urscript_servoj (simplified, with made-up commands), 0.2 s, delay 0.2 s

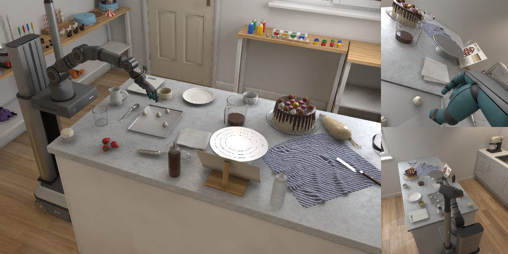R joints 2 45 -3 50 1 46 21, 697 -13 170, 7 20 -98, 94 -34 0, 22, tips 13 15 104, 13 63 105, 5 36 62. Torso joints 576. Base. Camera 1551 -1486 1162, -33 76 -57, 91 40 1
servoj([0.0266, 0.7904, -0.0490, 0.8727, 0.0246, 0.8090, 0.3590])
rq_move(186)
set_thumb([0.013, 0.015, 0.104])
set_index([0.013, 0.063, 0.105])
set_middle([0.005, 0.036, 0.062])
set_torso([0.576])
set_base([0.000, 0.000, 0.0000])

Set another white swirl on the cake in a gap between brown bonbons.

servoj([-0.0512, 1.0029, -0.1791, 0.8834, 0.0534, 0.5160, 0.7737])
rq_move(185)
set_base([0.000, 0.000, 0.0002])
